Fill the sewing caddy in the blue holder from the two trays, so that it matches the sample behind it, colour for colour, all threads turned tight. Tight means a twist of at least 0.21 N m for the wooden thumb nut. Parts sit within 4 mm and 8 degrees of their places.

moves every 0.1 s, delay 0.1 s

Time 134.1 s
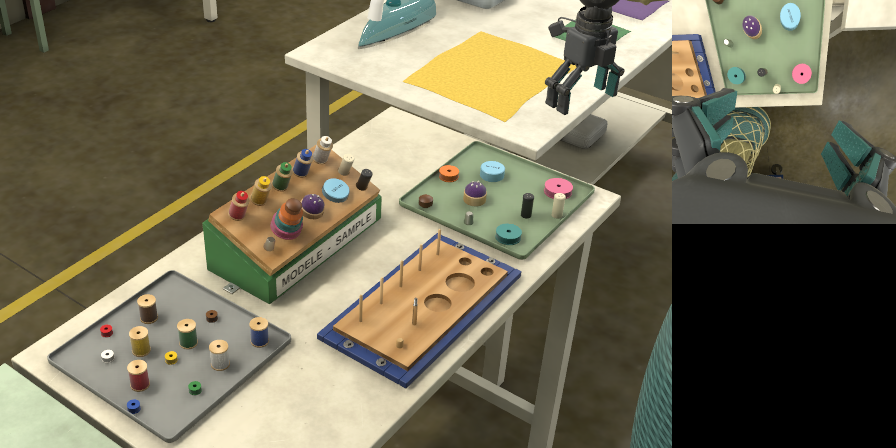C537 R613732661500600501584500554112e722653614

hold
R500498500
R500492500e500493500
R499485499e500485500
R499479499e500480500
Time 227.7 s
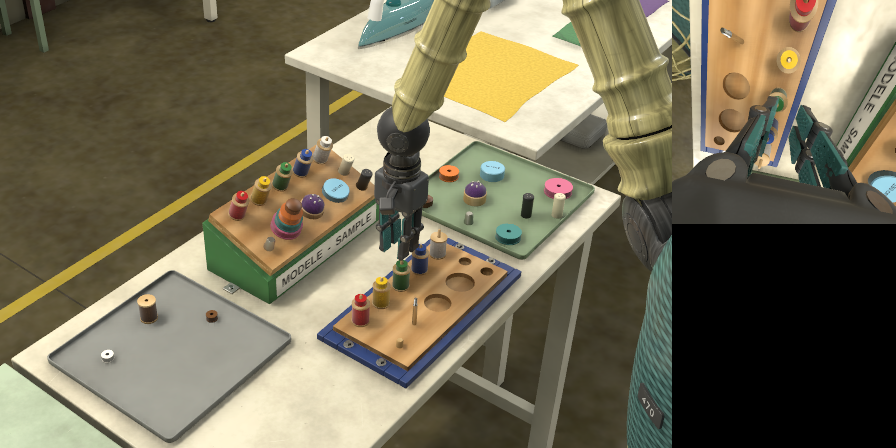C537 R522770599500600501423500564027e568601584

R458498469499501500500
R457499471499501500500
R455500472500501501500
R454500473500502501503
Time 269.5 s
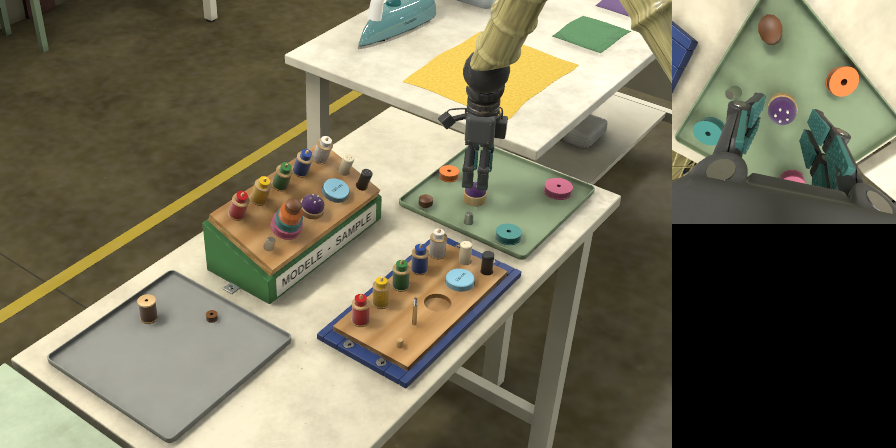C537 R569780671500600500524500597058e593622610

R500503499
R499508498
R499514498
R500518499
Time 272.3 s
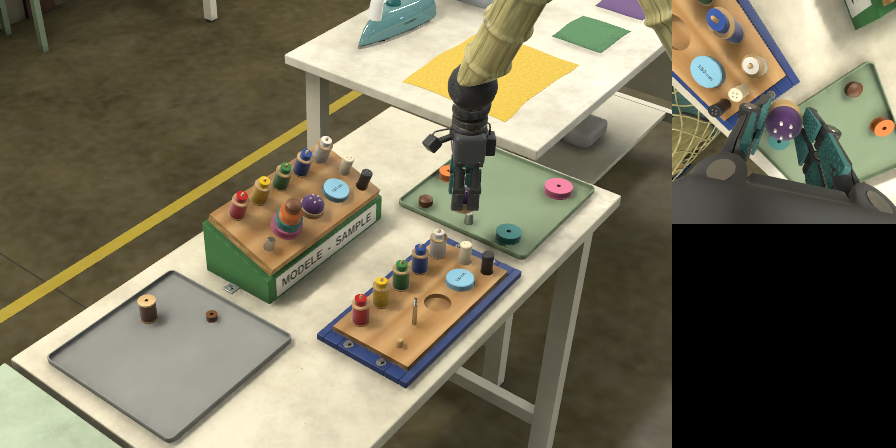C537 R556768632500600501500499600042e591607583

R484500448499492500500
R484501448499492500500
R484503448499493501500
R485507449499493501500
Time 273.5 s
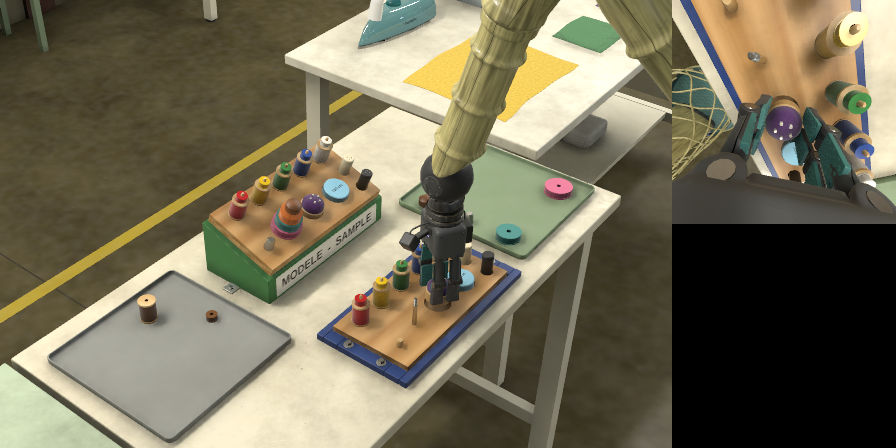C537 R542783586500600500473500596042e576612562

hold
hold
hold
R501501499
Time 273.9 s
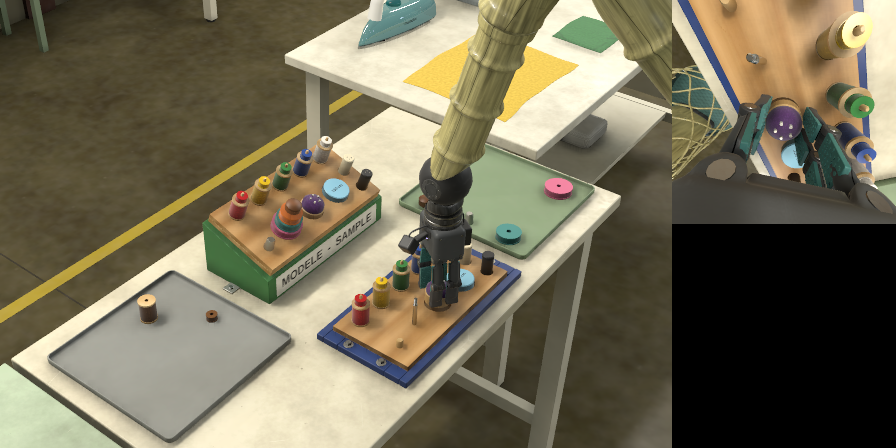C537 R542784586500600500472500596042e575613562

R501503498
R500504499501500500500
R500505500
R500506500
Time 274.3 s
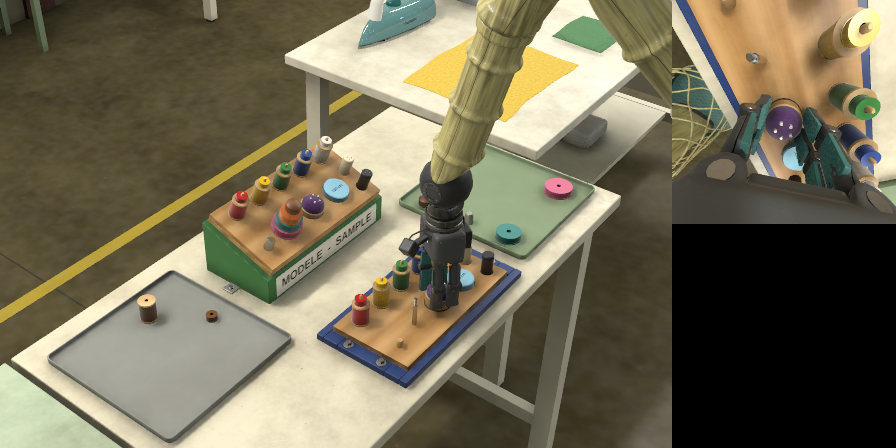C537 R542785585500600501472499596042e574614562

R500506500
R500505500
hold
R500501499
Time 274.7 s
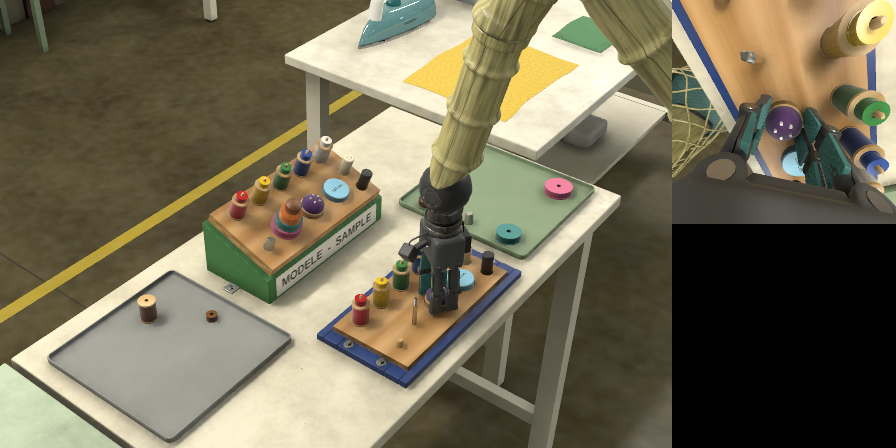C537 R542788585500600501472499596042e572616563

hold
hold
R500501500500500500511
hold
hold
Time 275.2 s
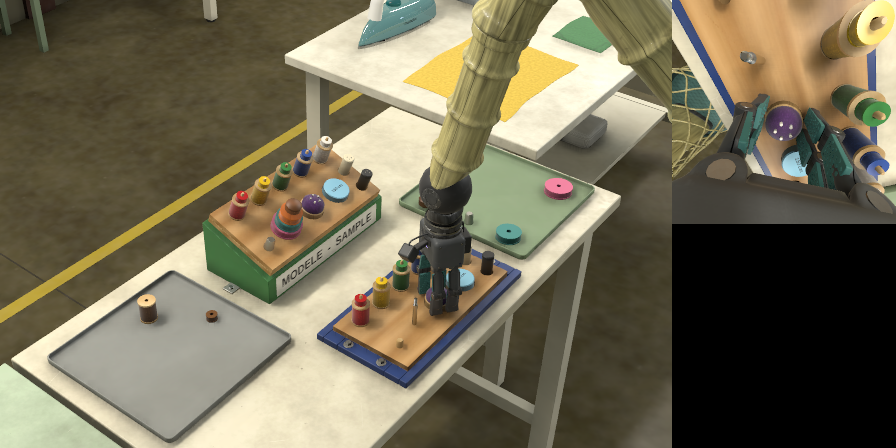C537 R542788585500600501472499596053e572616563

hold
R501496499
R501490499
R500482500500499500500
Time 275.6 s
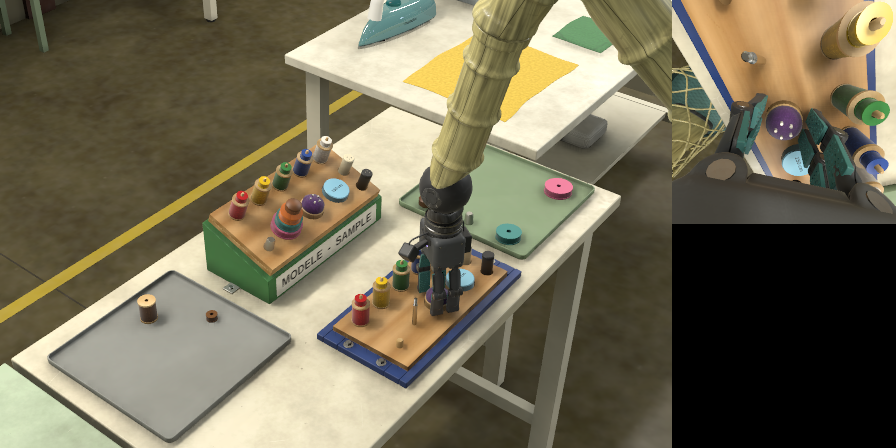C537 R542787585500600501472499596053e572616563

R500473501500498500500
R503470510500496500500
R508472526500492500500
R512478539499490500495e524487523
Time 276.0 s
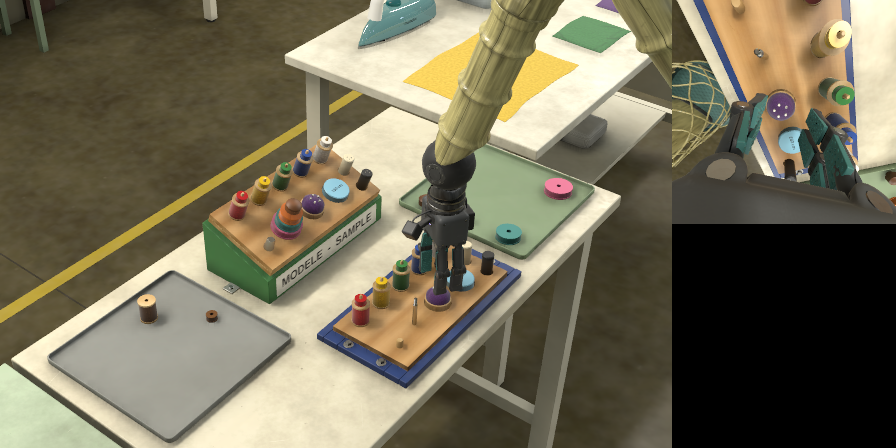C537 R543775588500600501467499594053e580608560

R514486545499489500500e520492529
R514493546500489499490e517497534
R514496546501489499500e516500536
R515498547501489500494e515502535
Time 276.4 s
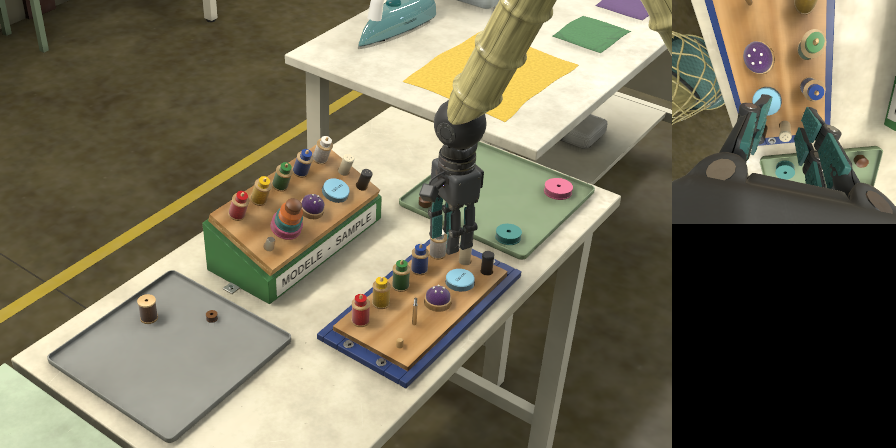C537 R549770608500600500452500588042e590604573

R515500548500490500500
R515502547500490500494
R514504547501489500500
R514507545501489500500
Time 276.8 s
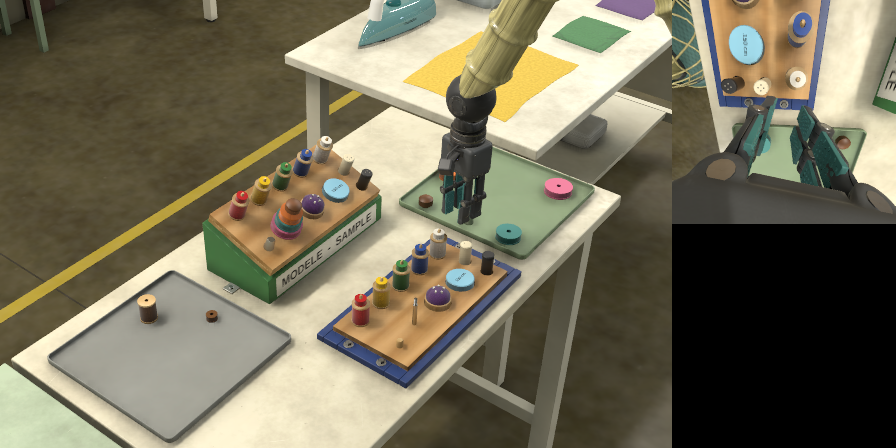C537 R556770630500600499438500578030e599606591

R514512543501489500500
R512517538501491500500
R508521528501492499500
R505520517501494499500
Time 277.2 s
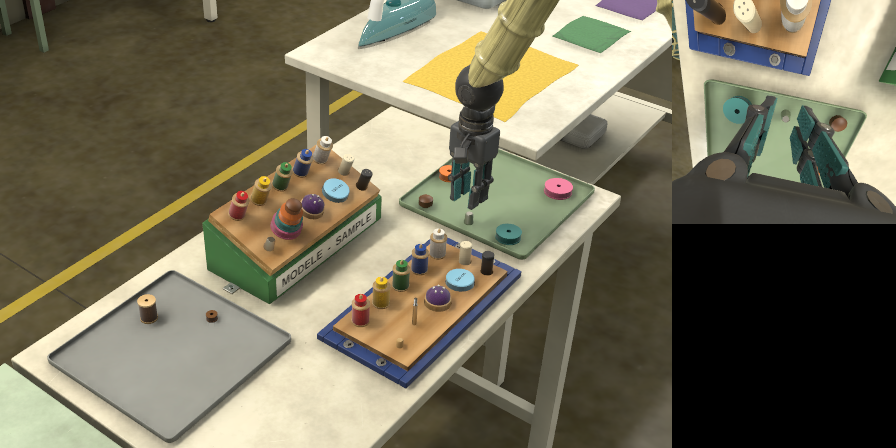C537 R562776648500600500427500568030e605612607

R502517508501496500500
R501512503501497501500
R501508500500498500500
R501504499500499500500
